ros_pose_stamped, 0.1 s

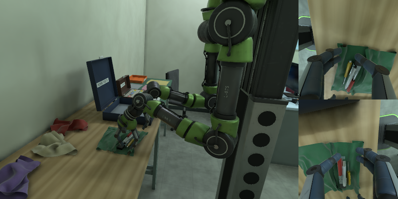R 427 -118 871, 0 1 -100, -100 8 0, 36, tips 0 -26 145, 12 26 147, -12 26 146. L 440 94 871, 0 -1 -100, 100 1 0, 31, tips 0 25 145, 12 -24 147, -12 -24 146. Base. Camera 219 847 1356, 15 -94 -31, -98 -18 5
right_pose: {position: {x: 0.4271, y: -0.1178, z: 0.8712}, orientation: {x: -0.678, y: 0.735, z: 0.003, w: 0.004}}
right_gripper: {position: 0.0356}
right_thumb: {thumb_x: 0.0000, thumb_y: -0.0265, thumb_z: 0.1454}
right_index: {index_x: 0.0115, index_y: 0.0262, index_z: 0.1468}
right_middle: {middle_x: -0.0115, middle_y: 0.0263, middle_z: 0.1464}
left_pose: {position: {x: 0.4400, y: 0.0940, z: 0.8711}, orientation: {x: 0.704, y: 0.711, z: -0.003, w: 0.002}}
left_gripper: {position: 0.0315}
left_thumb: {thumb_x: 0.0000, thumb_y: 0.0247, thumb_z: 0.1453}
left_index: {index_x: 0.0115, index_y: -0.0238, index_z: 0.1466}
left_middle: {middle_x: -0.0115, middle_y: -0.0240, middle_z: 0.1465}
base: {forward: 0.0000, left: 0.0000, turn_left: 0.000}

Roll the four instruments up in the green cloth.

right_pose: {position: {x: 0.4160, y: -0.1163, z: 0.8697}, orientation: {x: -0.669, y: 0.743, z: 0.000, w: 0.000}}
right_gripper: {position: 0.0337}
right_thumb: {thumb_x: 0.0000, thumb_y: -0.0245, thumb_z: 0.1454}
right_index: {index_x: 0.0115, index_y: 0.0242, index_z: 0.1468}
right_middle: {middle_x: -0.0115, middle_y: 0.0253, middle_z: 0.1464}
left_pose: {position: {x: 0.4294, y: 0.0916, z: 0.8696}, orientation: {x: 0.725, y: 0.689, z: 0.000, w: -0.002}}
left_gripper: {position: 0.0253}
left_thumb: {thumb_x: 0.0000, thumb_y: 0.0167, thumb_z: 0.1423}
left_index: {index_x: 0.0115, index_y: -0.0168, index_z: 0.1446}
left_middle: {middle_x: -0.0115, middle_y: -0.0180, middle_z: 0.1445}
base: {forward: -0.0001, left: -0.0001, turn_left: 0.000}
